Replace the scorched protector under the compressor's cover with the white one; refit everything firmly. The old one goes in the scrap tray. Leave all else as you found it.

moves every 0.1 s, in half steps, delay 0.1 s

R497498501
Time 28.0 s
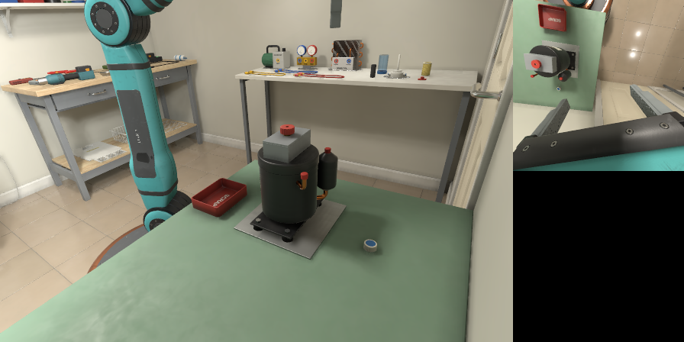C528 R544507424500600500522500598110

R493502492499510497500
R485508478499524493500
R475514463500546484500
R469518453500564475494
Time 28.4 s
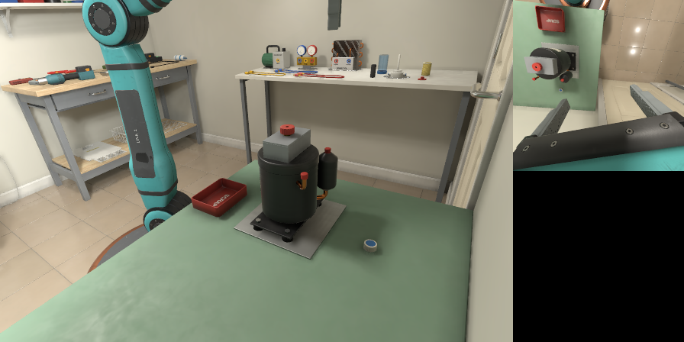C528 R543509421504600500534499594110

R468520447500578468500
R470520447502584464489
R472518448505588466500
R473518450510590471488
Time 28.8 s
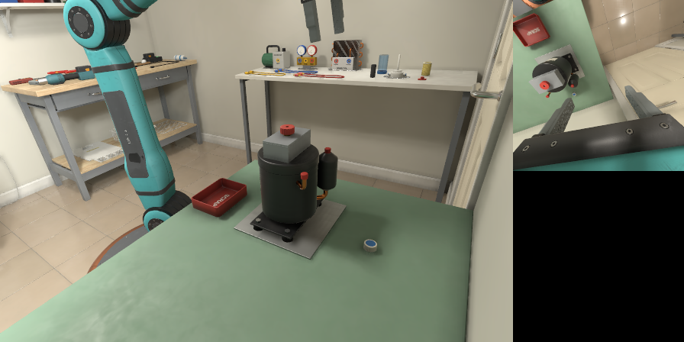C528 R538512412522597495573487568093

R472520452515592478500
R470520456519594483487
R469520457522594489500
R467518456524594490489
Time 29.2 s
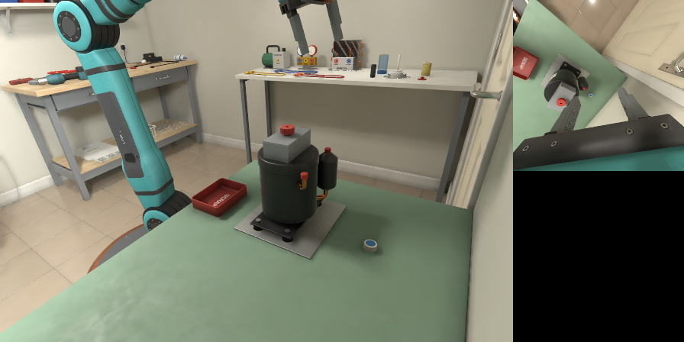C528 R533516404528595491595473517068

R469520457523594492500
R469520457523594492491
R468522459523592492500
R468522459523592492496
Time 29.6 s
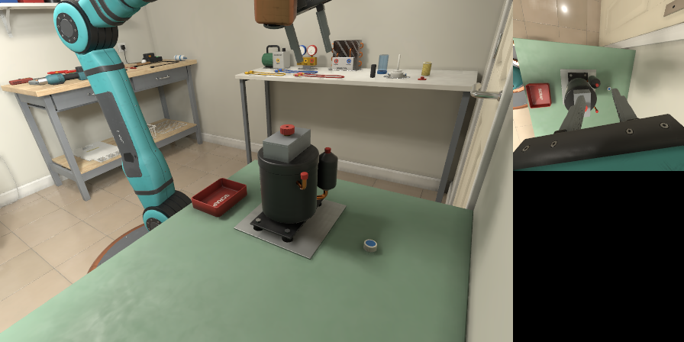C528 R528520396527595489586470459048

R466522458524594495500
R466524458525594500500
R465526457526592508500
R462530458527590517500
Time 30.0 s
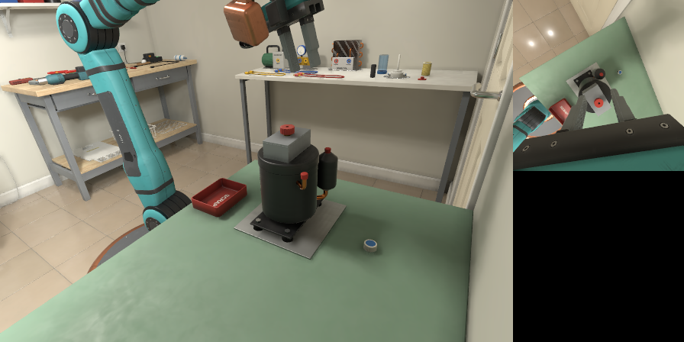C528 R522525389522597489550479416044

R459534459527588522500
R457536458525586525500
R463538463519574522500
R470538472513560519500
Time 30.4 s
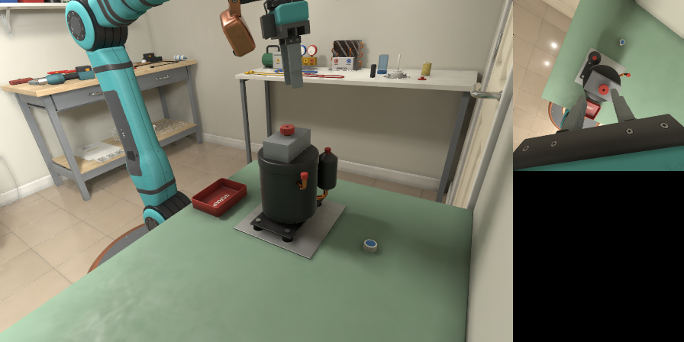C528 R515531382505600497503497400044

R480530482508540511500
hold
R494504499
hold
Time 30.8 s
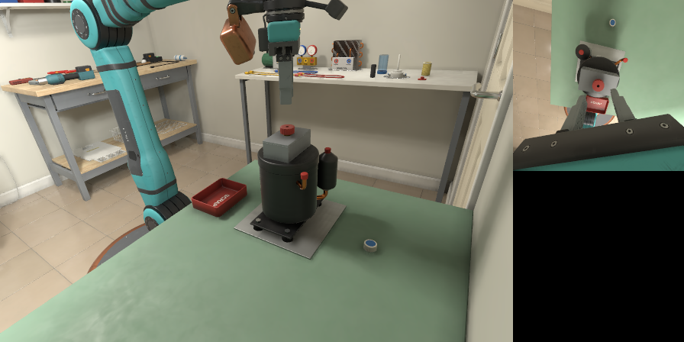C528 R513535379500600500485500401044

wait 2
R499498502500500500500
R499504502
R499522502
R499542502
R499560502
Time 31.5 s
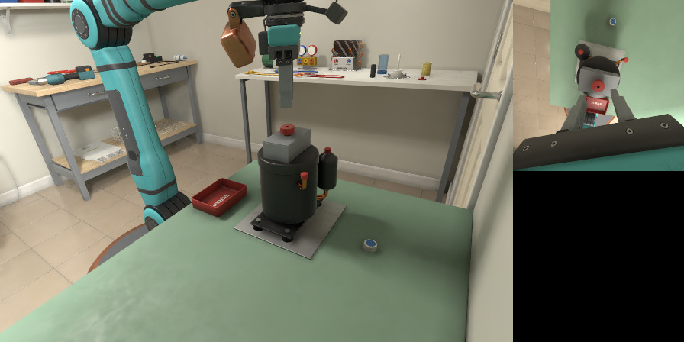C528 R513539379500600500485500401044

R499566502
R497562501
R497550501
R497528501
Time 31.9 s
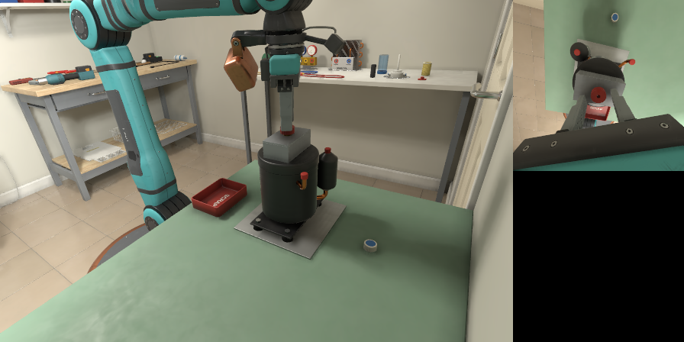C528 R513550379500600500485500401044

hold
hold
R499500502500500500471
hold
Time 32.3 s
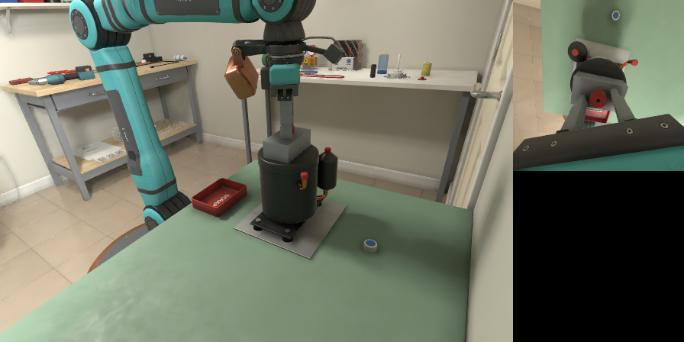C528 R513551379500600500485500401040

hold
R497498501
hold
R497498501500470500500
R497498501500426500500
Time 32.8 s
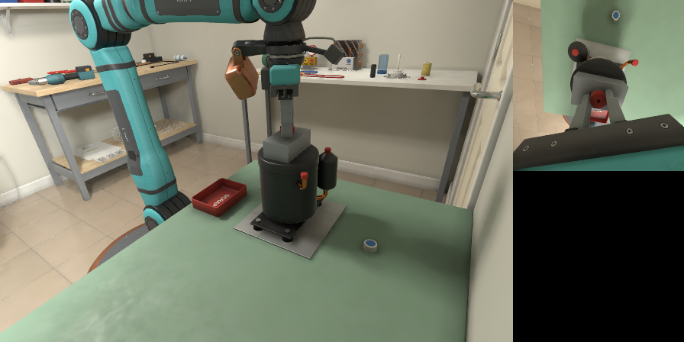C528 R513551379500600500489500401027

R497498501500386500500
R497498501500368500500
R497498501500362500500
R497498501500362500500
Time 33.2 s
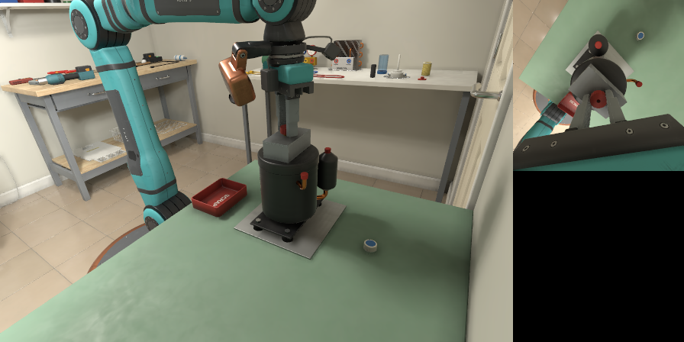C528 R513551379500600500558500418027

R497498501500362500500
R498498499500362500500
R498498499500362500500
R498498499500362500500
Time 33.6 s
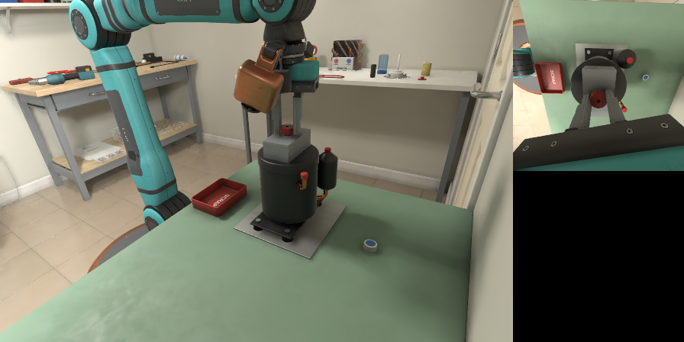C528 R513551379500600500599500488027

R498498499500362500500
R498498499500362500500
R500498500500360500500
R500498500500360500500
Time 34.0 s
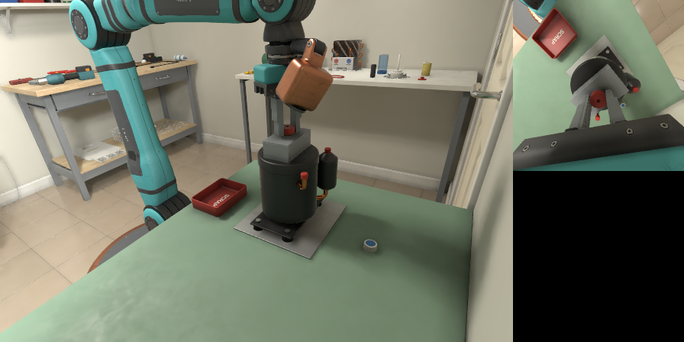C528 R513551379500600500576500565027

R500498500500362500500
R500498500500362500500
R500498500500362500500
R500498500500362500500
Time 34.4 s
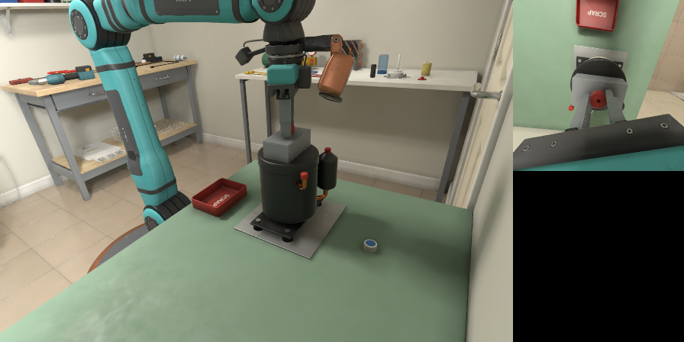C528 R513551379500600500502500600027

R500498500500362500500
R500498500500362500500
R500498500500360500500
R499498502500360500500
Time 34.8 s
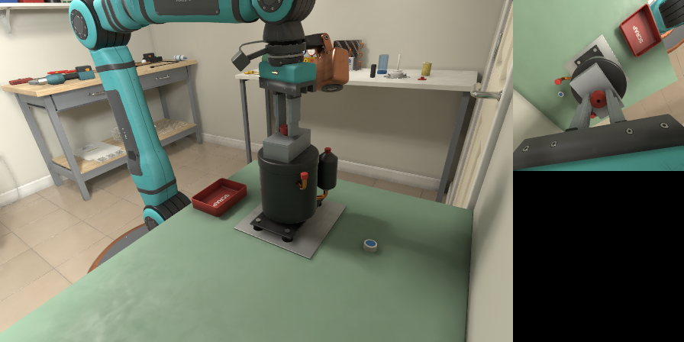C528 R513551379500600500427500569027

R499498502500362500500
R499498502500362500500
R499498502500362500500
R499498502500362500500
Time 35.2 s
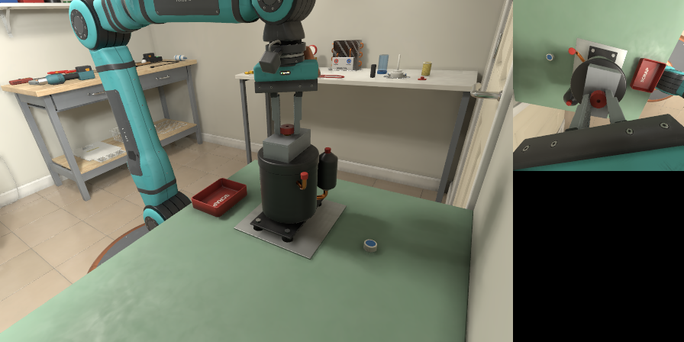C528 R513551379500600500400500492027

R499498502500390500500
R499498502500434500500
hold
hold
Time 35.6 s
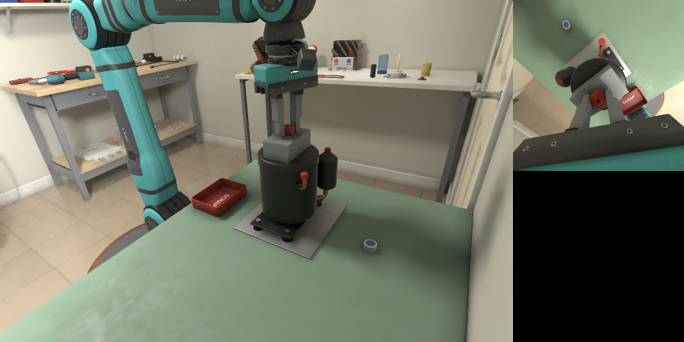C528 R513551379500600500416500446027

hold
R499498502500508500510
R499498502500546500500
R499498502500592500500
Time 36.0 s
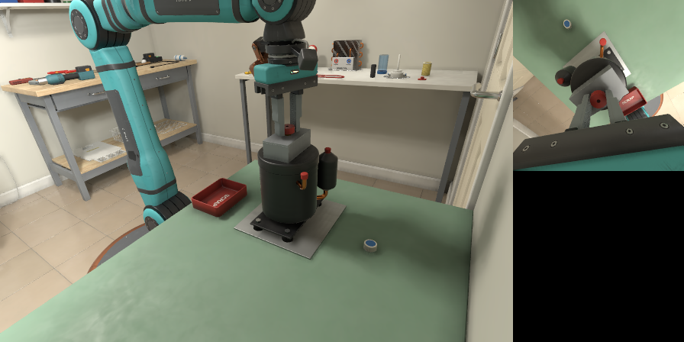C528 R513551379500600500412500452027

R499498502500624500500
R497498501500636500500
R497498501500638500500
R497498501500638500500
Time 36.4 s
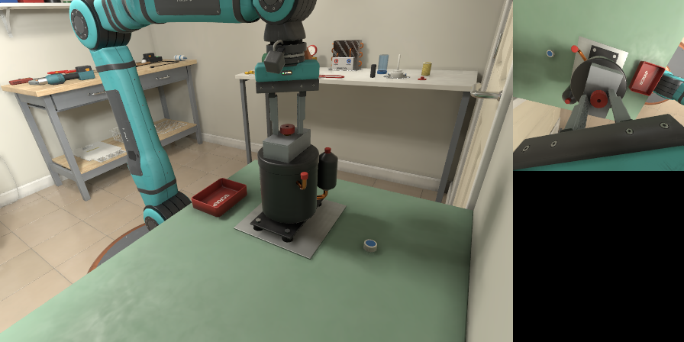C528 R513551379500600500404500527037

R497498501500638500500
R497498501500638500500
R497496501498638499500
R499496502498638499500
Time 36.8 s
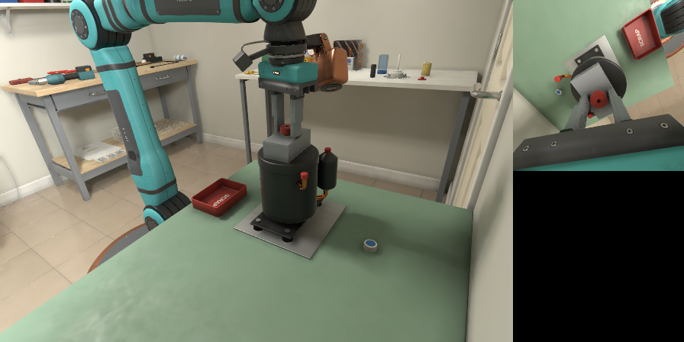C528 R513551379499600500455499589037

R499498502498638499500
R499498502500638500500
R497498501500638500500
R497498501500640500500
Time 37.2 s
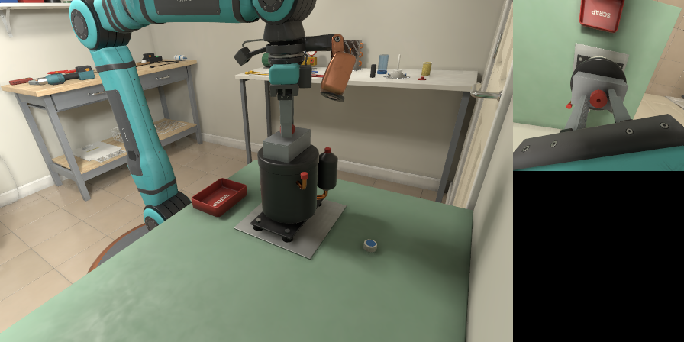C528 R513551379500600500536500593037

R497498501498640499500
R499498502498638499500
R499498502500638500500
R499498502500638500500
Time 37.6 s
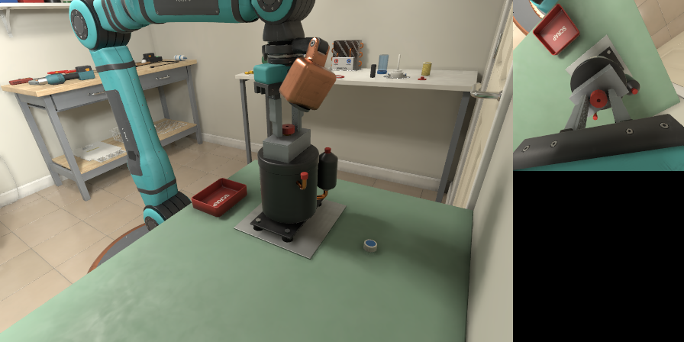C528 R513551379500600500593500536037

R499498502500638500500
R497498501499638502500
R497498501500638500500
R497498501500638500500
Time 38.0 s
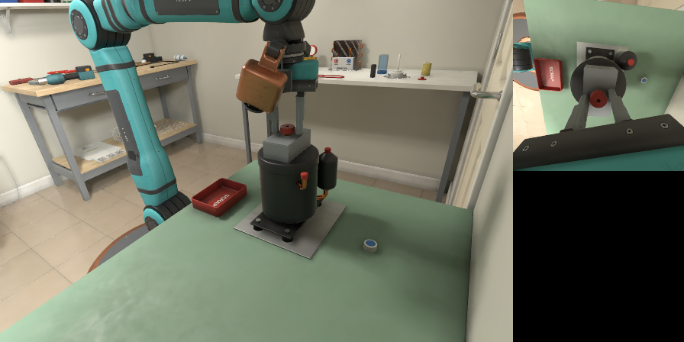C528 R513551379500600500589500455037

R499498502500638500500
R499498502502638501500
R499498502502638501500
R497498501500624500484
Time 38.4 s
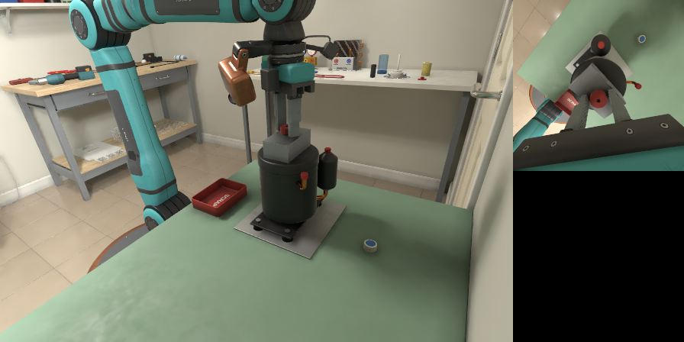C528 R513551379500600500526500404037

R497498501500546500500
R497498501500458500500
R497498501500392500500
R497498501500368500500
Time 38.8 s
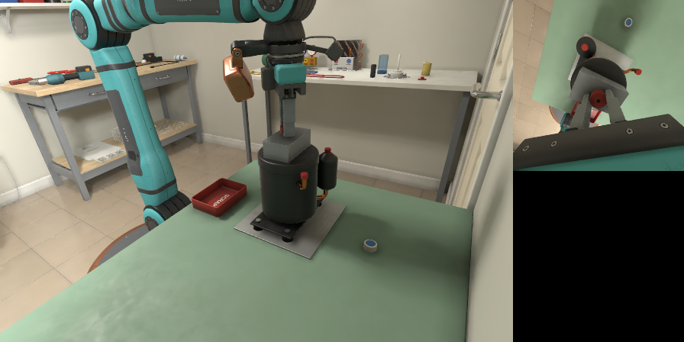C528 R513551379500600500528500404027

R497498501500362500500
R497498501500362500500
R497498501500362500500
R498498499500362500500
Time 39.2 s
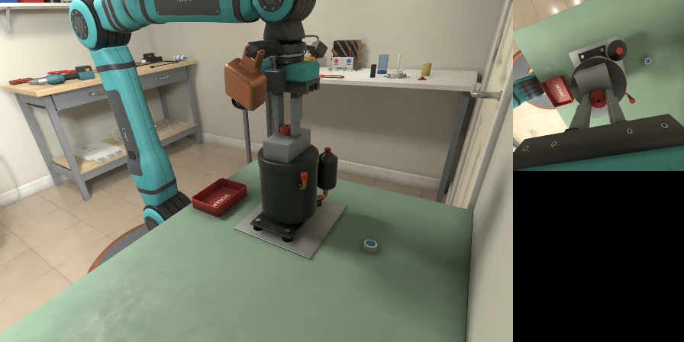C528 R513551379500600500590500456027

R498498499500362500500
R498498499500362500500
R500498500500360500500
R500498500500360500500
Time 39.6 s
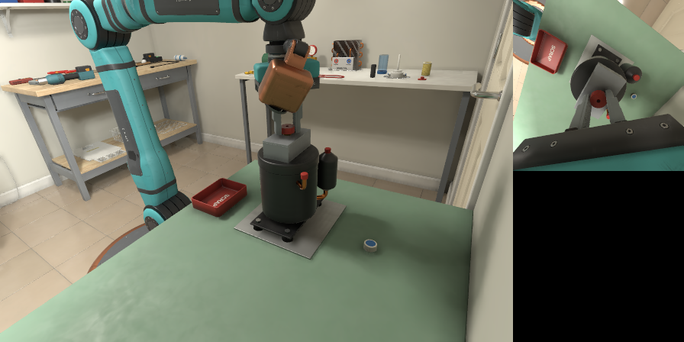C528 R513551379500600500593500537027

R500498500500362500500
R500498500500362500500
R500498500500362500500
R500498500500362500500
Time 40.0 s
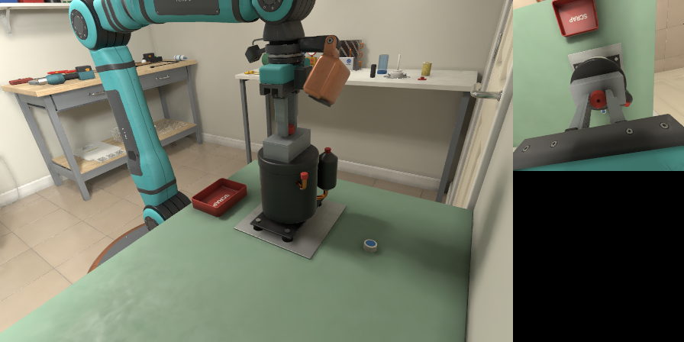C528 R513551379500600500535500594027

R500498500500362500500
R500498500500362500500
R500498500500360500500
R499498502500360500500
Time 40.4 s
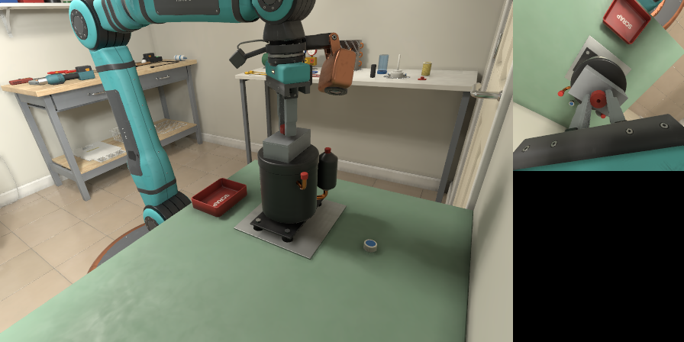C528 R513551379500600500454500589027

R499498502500362500500
R499498502500362500500
R499498502500362500500
R499498502500362500500
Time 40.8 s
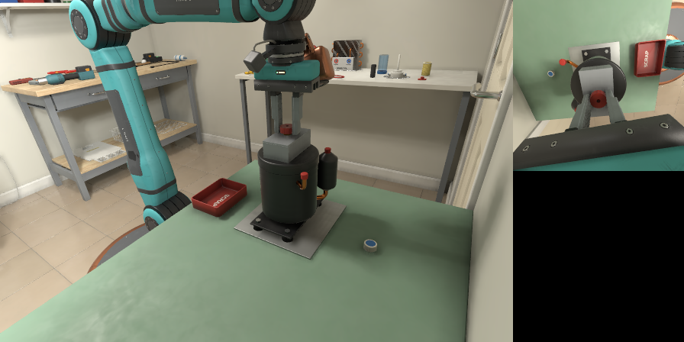C528 R513551379500600500403500525027

R499498502500362500500
R499498502500368500500
R499498502500408500500
R499498502500452500500
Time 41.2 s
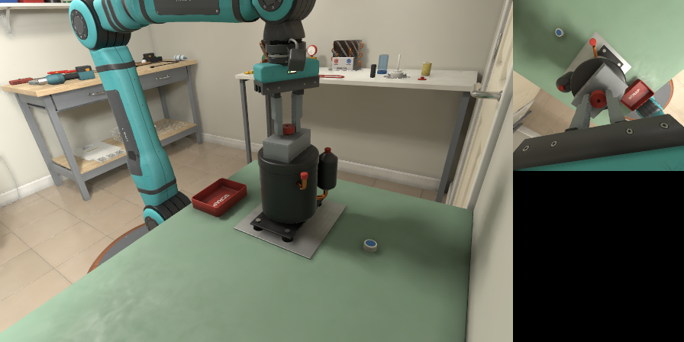C528 R513551379500600500412500452027

hold
hold
hold
R499498502500546500510
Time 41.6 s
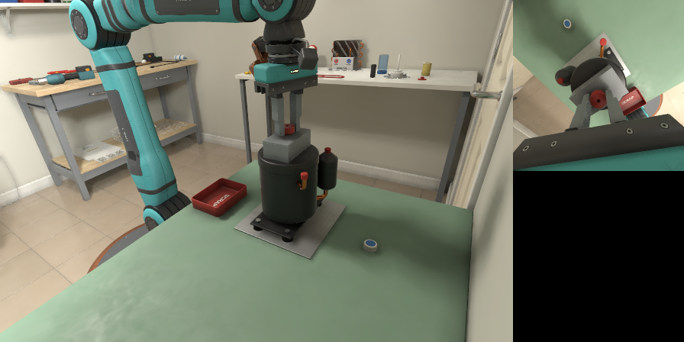C528 R513551379500600500416500446027

R499498502500592500500
R499498502500626500500
R497498501500636500500
R497498501501638498500
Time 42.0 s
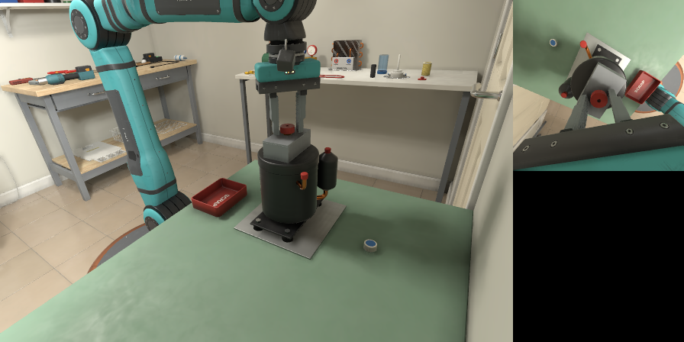C528 R513551379500600500400500506037

R497498501501640498500
R497498501500638500500
R497498501500638500500
R497498501500638500500
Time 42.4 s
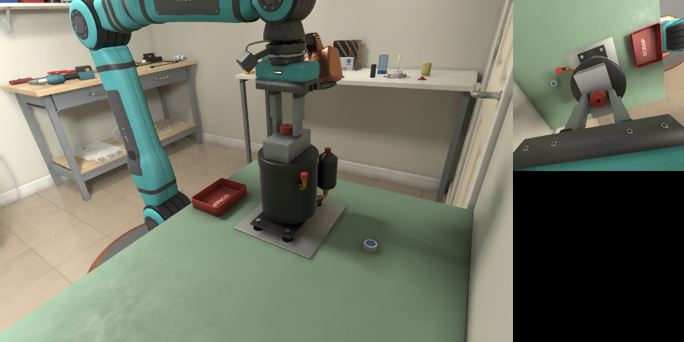C528 R513551379500600500438499578037

R497496501498638499500
R499496502498638499500
R499498502500638500500
R499498502500640500500
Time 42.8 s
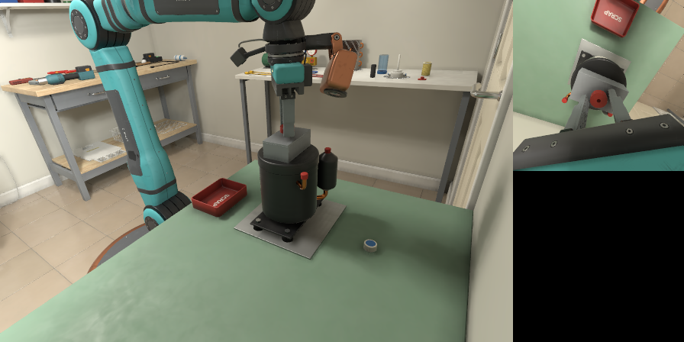C528 R513551379500600500516500599037

R497498501500640500500
R497498501500638500500
R497498501500638500500
R499498502499638502500
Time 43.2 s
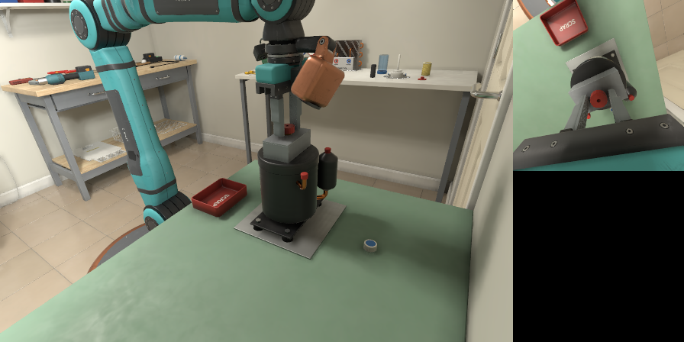C528 R513551379500600500584500554037

R499498502499638502500
R499498502499638502500
R497498501500638500500
R497498501500638500500
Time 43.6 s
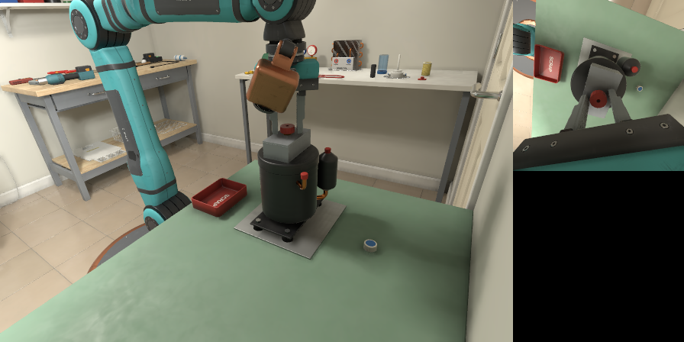C528 R513551379500600500597500474037

R499498502500638500500
R500498500500638500500
R500498500500638500500
R497498501500638500500
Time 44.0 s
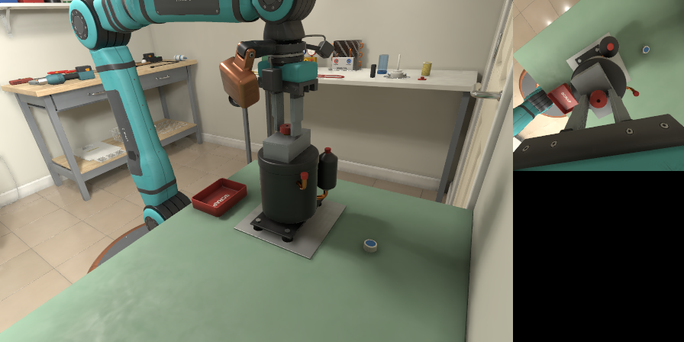C528 R513551379500600500546500411037

R497498501500624500484
R497498501500546500500
R499498502500458500500
R499498502500392500500
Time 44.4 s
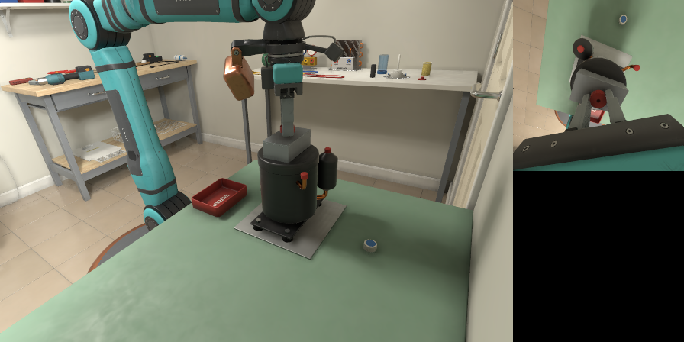C528 R513551379500600500510500400027

R499498502500368500500
R499498502500362500500
R499498502500362500500
R499498502500362500500
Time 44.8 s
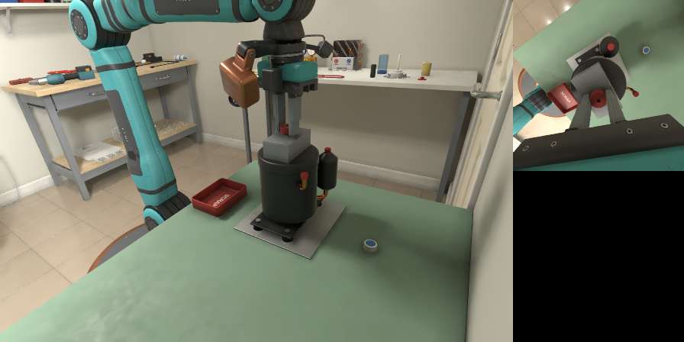C528 R513551379500600500579500438027

R499498502500362500500
R499498502500360500500
R499498502500360500500
R497498501500362500500
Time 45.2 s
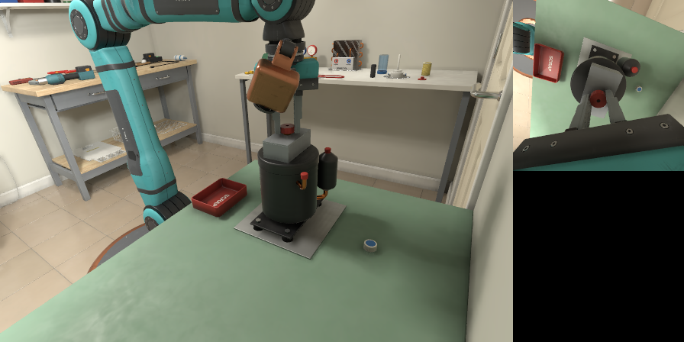C528 R513551379500600500599500517027

R497498501500362500500
R497498501500362500500
R499498502500362500500
R499498502500362500500
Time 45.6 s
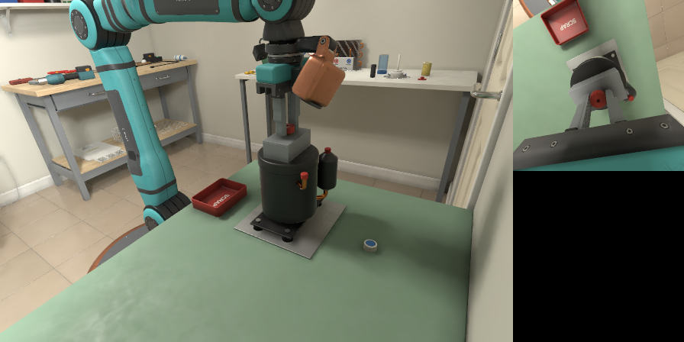C528 R513551379500600500554500584027

R499498502500362500500
R499498502500360500500
R499498502498360499500
R499498502498362499500
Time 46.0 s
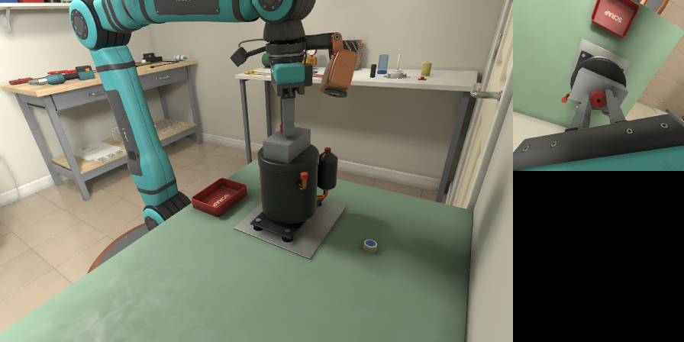C528 R513551379500600500473500596027

R497498501500362500500
R498498499500362500500
R498498499500362500500
R499498502500362500500
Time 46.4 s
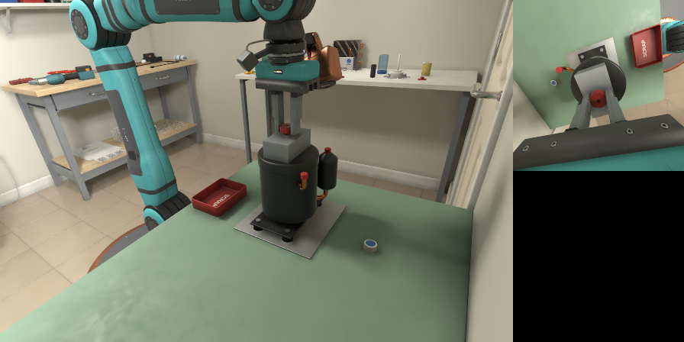C528 R513551379500600500411500545027

R499498502500362500500
R499498502501360498500
R499498502501368498500
R500498500500408500500
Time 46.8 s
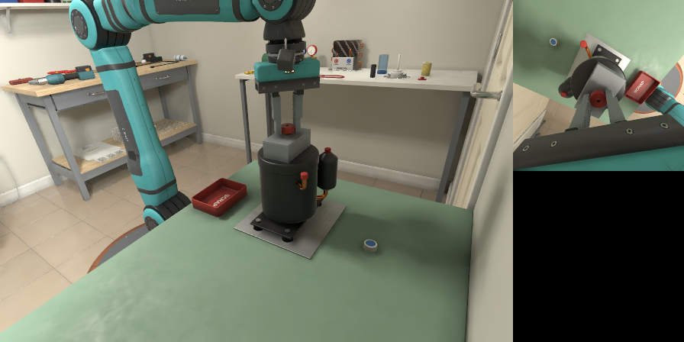C528 R513551379500600500406500465027

R500498500500452500500
hold
hold
hold
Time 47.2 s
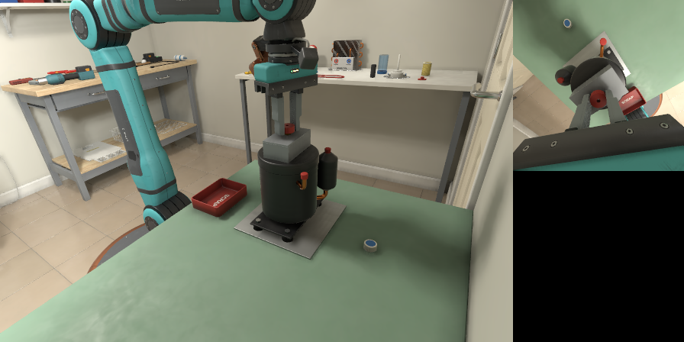C528 R513551379500600500416500445027

R499498502500500500500
hold
hold
hold
R499498502500500500500
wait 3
R499498502500508500510
R499498502500544500500
